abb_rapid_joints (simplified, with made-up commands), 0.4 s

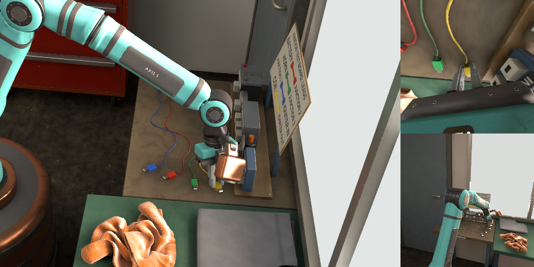R joints 12 19 97 -15 55 60, 819 -211 19, 12 -25 -96, 90 44 0, 15. Camera 673 -1550 1312, 5 77 -64, 99 2 10
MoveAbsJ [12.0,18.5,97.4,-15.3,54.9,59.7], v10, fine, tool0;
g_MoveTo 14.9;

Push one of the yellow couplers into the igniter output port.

MoveAbsJ [13.3,16.4,98.3,-10.4,51.6,36.5], v50, fine, tool0;
g_MoveTo 0.2;
